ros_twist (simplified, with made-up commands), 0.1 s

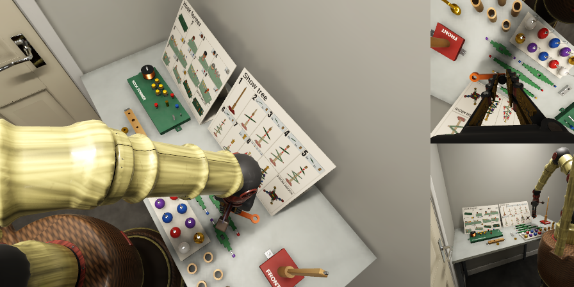R 500 -191 156, 1 0 -100, -43 90 -1, 20. Base. Camera 350 -272 877, 32 33 -89, 73 -69 1

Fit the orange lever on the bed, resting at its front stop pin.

twist: {linear: {x: -0.093, y: 0.274, z: -0.004}, angular: {x: -0.02, y: 0.01, z: 0.50}}
gripper: {position: 0.000}
cmd_vel: {linear: {x: 0.000, y: 0.000}, angular: {z: 0.00}}
